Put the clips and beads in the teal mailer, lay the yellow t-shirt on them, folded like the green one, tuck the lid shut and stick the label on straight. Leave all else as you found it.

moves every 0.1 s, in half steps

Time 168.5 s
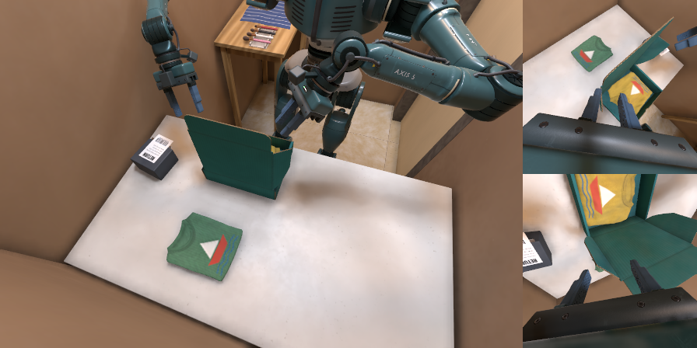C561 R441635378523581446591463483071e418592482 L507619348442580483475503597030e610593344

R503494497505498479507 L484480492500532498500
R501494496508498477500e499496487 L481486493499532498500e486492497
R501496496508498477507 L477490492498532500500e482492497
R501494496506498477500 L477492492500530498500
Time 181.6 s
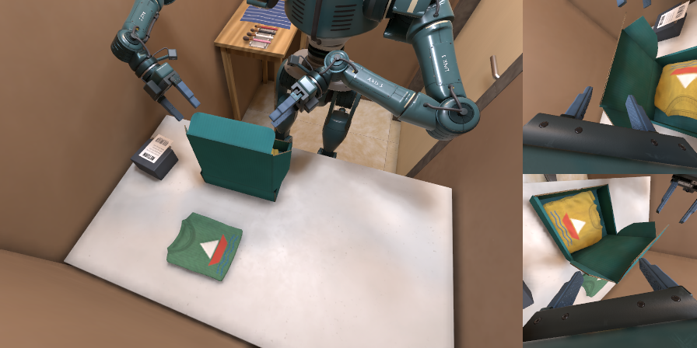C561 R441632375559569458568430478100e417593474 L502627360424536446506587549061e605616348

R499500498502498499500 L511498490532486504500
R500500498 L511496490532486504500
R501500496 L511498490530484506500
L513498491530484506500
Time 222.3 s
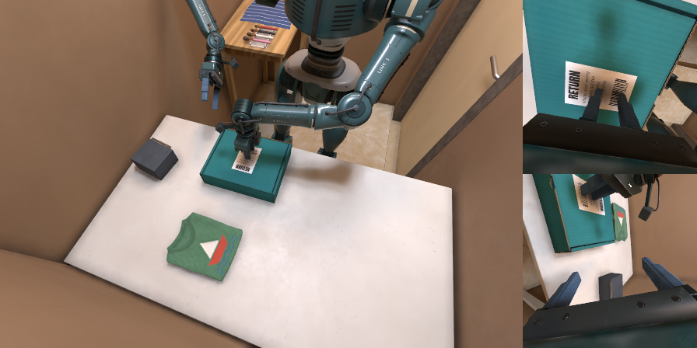C561 R445662413488550414493413451110e427586512 L482688376500600501532499595029e555627367

R500500500502500500500
L500504500
R500500500500500500500 L500510500
L500514500
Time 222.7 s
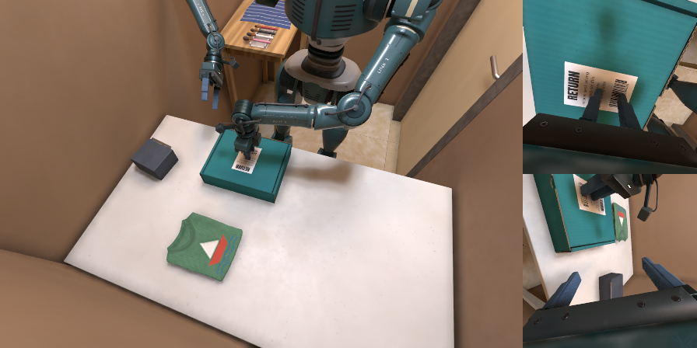C561 R446662413488550414493414450110e427586512 L482689376500600501532499595029e555627367

L500516502
hold
R499502498
hold
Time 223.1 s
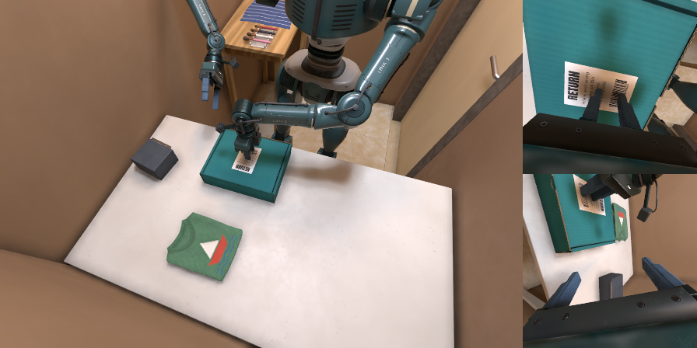C561 R446662413488550414493413450110e427586511 L482689376500600500532500595029e555627368

hold
hold
L500496500
L500490498502500499531
L505488489498500501500
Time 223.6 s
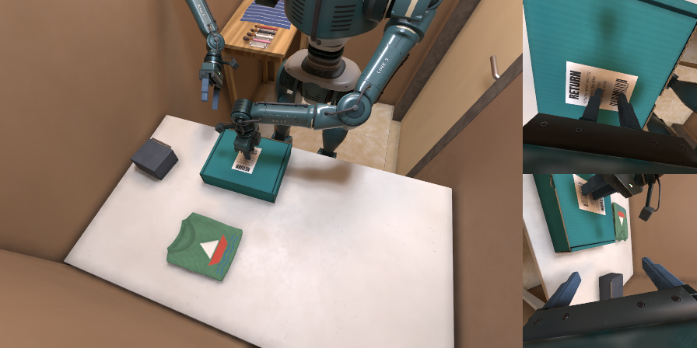C561 R445662413488550414493414450110e427586512 L482688375501600501532499595029e555627367

L512492478495502503540
L518498471498502501540
L517504473500500500540
L511508482500500500540
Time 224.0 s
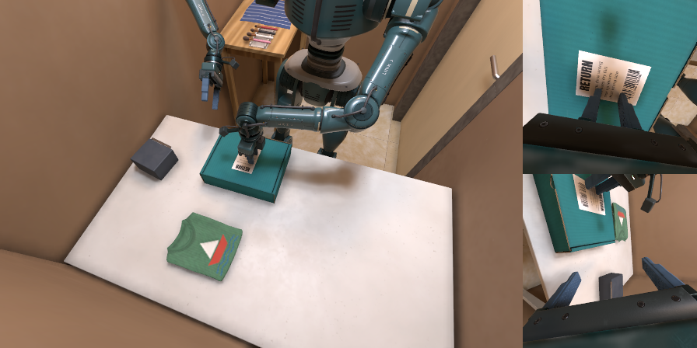C561 R446662413488550414493414450110e427586511 L485688370500600499533501594035e559627364

L503510495500500500540
L500506500500500500540
L500502500500500500537
L500500500
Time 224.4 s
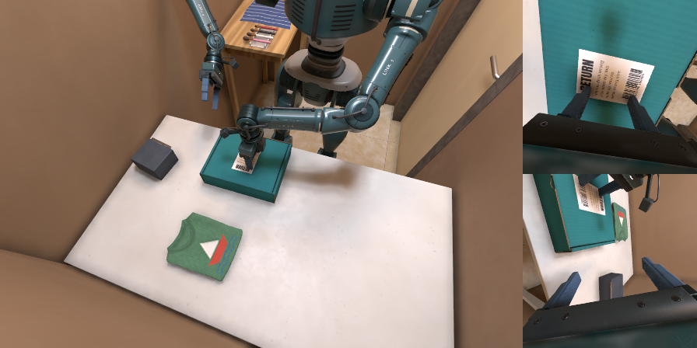C561 R445662413488550414493414450110e427586511 L485689370500600499533501594071e559627364

hold
hold
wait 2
L500504500
L500508500
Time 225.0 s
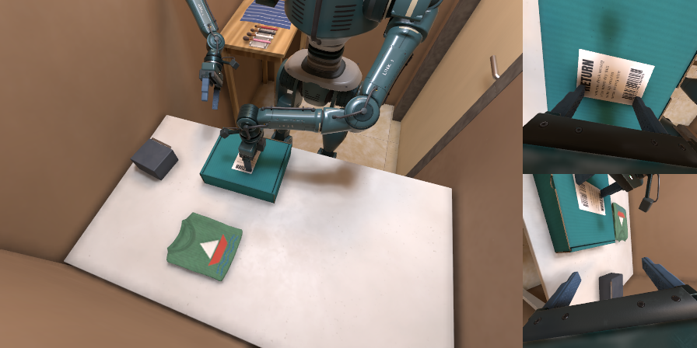C561 R446662413488550414493414450110e427586511 L485689370500600499533501594085e559627364

L500512500
L500516500
hold
L500514500
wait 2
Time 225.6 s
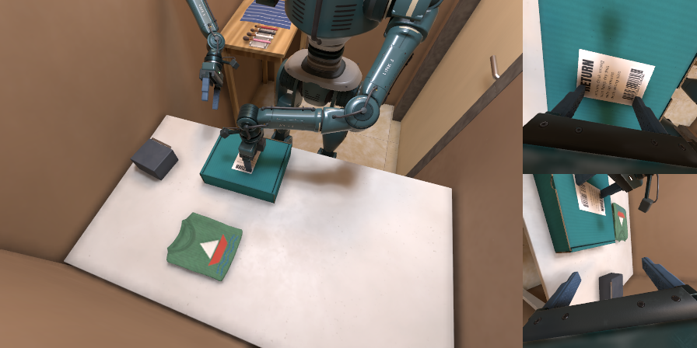C561 R446662413488550414493413450110e427586511 L485689370499600498533502594085e559627365

L500492500
L496486501
L478486507500500502500
L459490514
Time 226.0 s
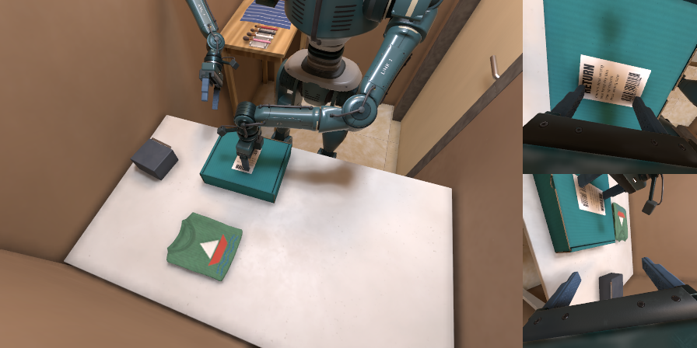C561 R446662413488550414493414450110e427586512 L482687371499600498533502594085e557626365

L447494520
L450502518
L470508511498500500500
L491510504
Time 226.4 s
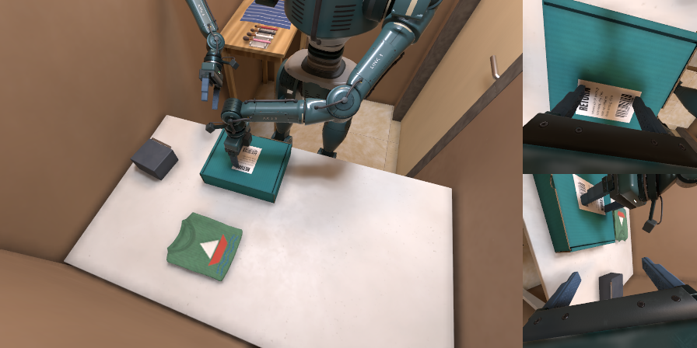C561 R445662413488550414493414450110e427586512 L474687374500600497533503594085e548624371

L500508500
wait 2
L500500500
hold
L500506500
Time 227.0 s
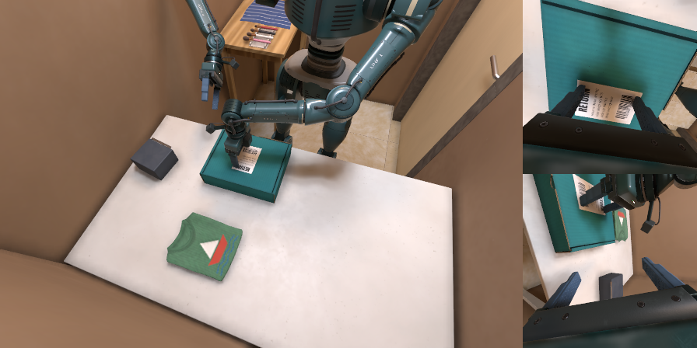C561 R446662413488550414493414450110e427586511 L474688374499600497533503594085e548625372

L500512500
L500514500
R500500500 L500514500
L500516500
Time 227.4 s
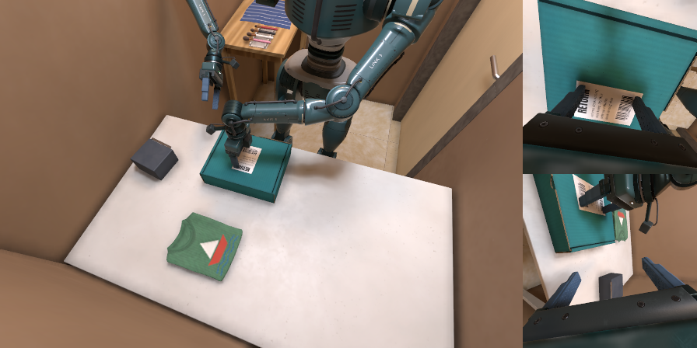C561 R446662413488550414493413450110e427586511 L474689374500600498533502594085e547625372

hold
hold
L500482500
L502462499500500502503
L516450496501500504500
